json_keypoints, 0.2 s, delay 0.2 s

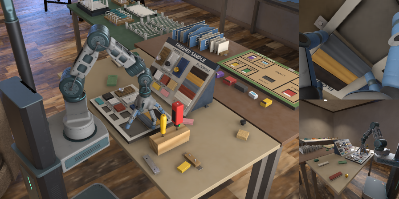R 404 -71 36, 0 0 -100, 15 99 0, 114, tips 0 -67 157, 110 0 149, 0 66 157, -109 0 149. Base. Camera -508 -1091 1137, 55 60 -58, 73 -69 -1
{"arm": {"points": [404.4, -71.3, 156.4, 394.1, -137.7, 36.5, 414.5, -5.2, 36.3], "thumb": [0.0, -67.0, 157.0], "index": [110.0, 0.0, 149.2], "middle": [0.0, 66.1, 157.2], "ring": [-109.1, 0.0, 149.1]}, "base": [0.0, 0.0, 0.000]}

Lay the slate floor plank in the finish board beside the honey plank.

{"arm": {"points": [404.5, -71.1, 156.5, 394.0, -139.0, 36.8, 414.8, -4.3, 36.2], "thumb": [0.0, -69.1, 157.0], "index": [110.4, 0.0, 149.4], "middle": [0.0, 68.3, 157.2]}}
